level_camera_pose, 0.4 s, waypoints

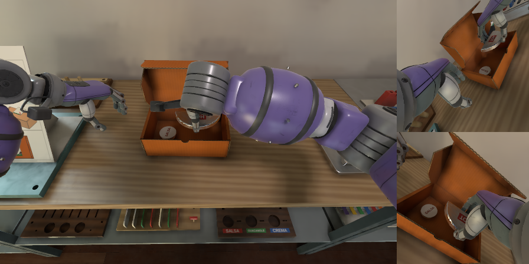R -7 345 363, 0 99 12, -3 -12 99, 53, tips 15 13 125, 21 80 125, 4 81 125, -12 80 122. L -230 332 350, 8 99 12, -58 15 -80, 52, tips 15 -13 124, 21 -80 125, 4 -80 125, -13 -81 122. Base. Head 0 48. Camera 1300, 0 74 67, 100 0 0
R498586341500599512497488599053t500500500i500500500m500500500r500500500 L443583337508599512442515420052t500500500i500500500m500500500r500500500 B500500500 E500500

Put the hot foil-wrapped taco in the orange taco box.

R499596346499600502497498600038t500507500i500496499m500498500r500499500
